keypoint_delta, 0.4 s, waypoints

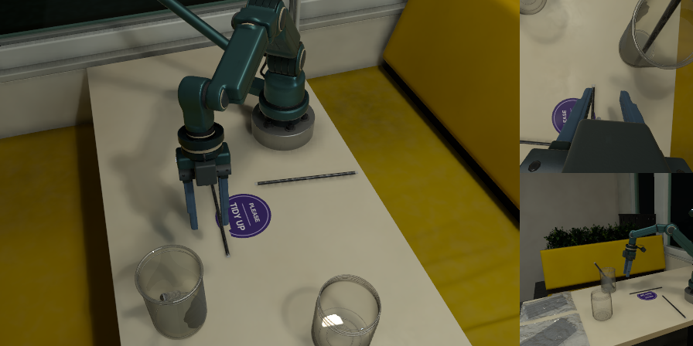R -86 662 502, 2 97 -23, -98 -3 -19, 40. Camera 789, 0 74 68, 100 0 0

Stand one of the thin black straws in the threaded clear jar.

R520576509495506559496509553
